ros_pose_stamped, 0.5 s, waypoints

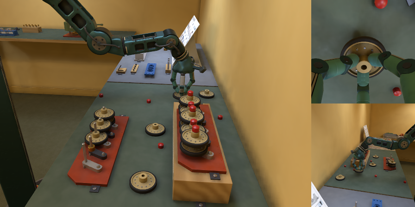R 580 -213 62, 0 0 -100, -99 15 0, 16, tips 0 -16 152, 15 8 152, -14 8 152. Base. Camera -33 -985 500, 47 76 -46, 86 -52 2
pose: {position: {x: 0.5798, y: -0.2134, z: 0.0619}, orientation: {x: 0.650, y: -0.760, z: 0.002, w: 0.001}}
gripper: {position: 0.0158}
thumb: {thumb_x: 0.0000, thumb_y: -0.0156, thumb_z: 0.1520}
index: {index_x: 0.0147, index_y: 0.0085, index_z: 0.1521}
middle: {middle_x: -0.0139, middle_y: 0.0080, middle_z: 0.1523}
base: {forward: 0.0000, left: 0.0000, turn_left: 0.000}

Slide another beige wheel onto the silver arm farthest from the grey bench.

pose: {position: {x: 0.4833, y: -0.2521, z: 0.1290}, orientation: {x: 0.616, y: -0.788, z: 0.001, w: 0.002}}
gripper: {position: 0.0006}
thumb: {thumb_x: 0.0000, thumb_y: -0.0026, thumb_z: 0.1460}
index: {index_x: -0.0013, index_y: -0.0005, index_z: 0.1431}
middle: {middle_x: 0.0026, middle_y: -0.0020, middle_z: 0.1433}
